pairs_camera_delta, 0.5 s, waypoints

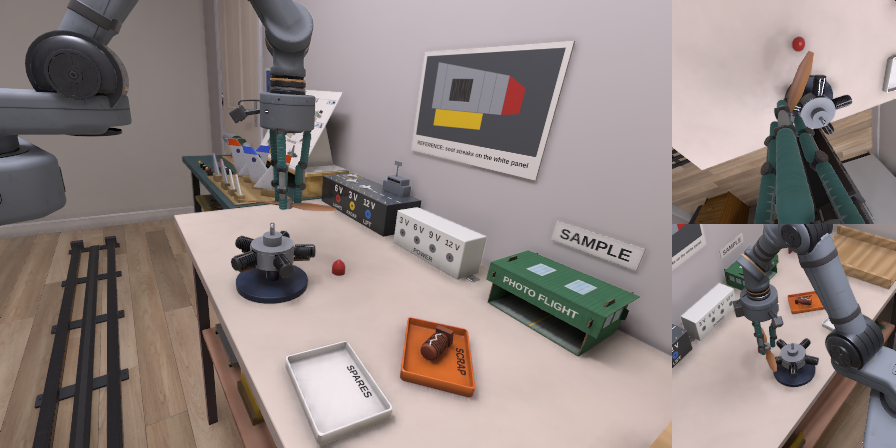R -99 -51 693, -6 93 36, 78 27 -56, 30. Base. Camera 1155, 6 -93 -36

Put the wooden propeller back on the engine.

position x=-13 y=+21 z=-75 rotation rx=-0.4 ry=-0.1 rz=+0.5 grip=-30 | base forward=+0 left=+0 turn_left=+0.0
